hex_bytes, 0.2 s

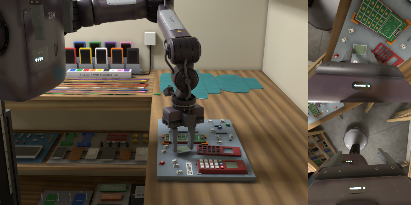R -222 129 888, 0 100 0, -29 0 -96, 110. L 84 490 1053, 0 100 0, 92 0 39, 41. Base. Camera 530, 0 32 95, 100 0 0

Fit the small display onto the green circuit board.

80080080080080080000084E84578D800804A2AA54800800800
